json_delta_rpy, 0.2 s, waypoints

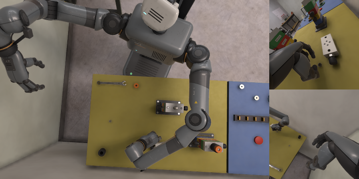R 449 -331 475, -6 17 -98, 94 33 0, 61, tips 17 8 124, 27 85 125, 6 86 124, -13 40 66. L 553 202 38, 1 2 -100, 75 -66 -1, 12, tips 17 -27 108, 26 -66 109, 6 -44 75, -13 -40 66. Base. Camera 411 36 1126, -8 -4 -100, -40 92 0

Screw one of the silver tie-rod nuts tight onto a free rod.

{"right": {"position": {"x": -0.5, "y": -3.0, "z": -2.7}, "rotation": {"roll": -0.2, "pitch": -0.1, "yaw": -0.1}, "thumb": {"thumb_x": 0.0, "thumb_y": 0.3, "thumb_z": 0.0}, "index": {"index_x": -0.4, "index_y": 0.7, "index_z": 0.0}, "middle": {"middle_x": 0.0, "middle_y": 0.7, "middle_z": -0.1}, "ring": {"ring_x": -0.2, "ring_y": 0.3, "ring_z": -0.4}}, "left": {"position": {"x": 0.6, "y": 0.0, "z": -12.0}, "rotation": {"roll": -0.9, "pitch": 0.2, "yaw": 3.4}, "grip": 0.13, "thumb": {"thumb_x": 0.2, "thumb_y": 0.4, "thumb_z": -0.3}, "index": {"index_x": 0.0, "index_y": -0.1, "index_z": -0.3}, "middle": {"middle_x": 0.0, "middle_y": 0.0, "middle_z": -0.1}, "ring": {"ring_x": 0.0, "ring_y": 0.0, "ring_z": -0.1}}}
